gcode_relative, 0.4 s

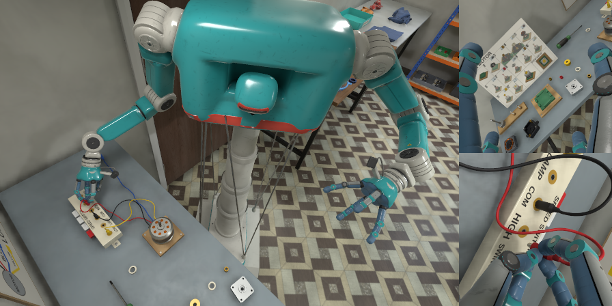R 245 -544 79, 65 -3 -76, 53 -70 49, 0, tips 0 0 122, 13 0 122, 0 14 122, -7 0 126. L 348 256 378, 54 -75 -37, -77 -63 15, 126, tips 0 73 123, 73 0 123, 0 -73 123, -73 0 123. Base. Camera 650 -57 896, -66 1 -76, -9 99 8

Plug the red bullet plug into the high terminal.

T1 G91 G1 X7.4 Y-1.3 Z-3.8 A2.0 B-4.6 C-2.8 S0.0
